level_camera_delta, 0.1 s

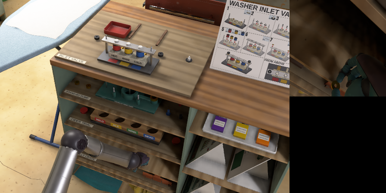R 8 1535 1108, 0 100 0, 38 0 92, 6, tips 18 30 108, 18 59 109, 7 45 63, -10 43 56, -22 42 51. Base. Camera 1856, 2 68 73, 100 -3 0

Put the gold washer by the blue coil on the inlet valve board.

R482489457500500500494t500504497i502491496m500500500r500500500l500500500
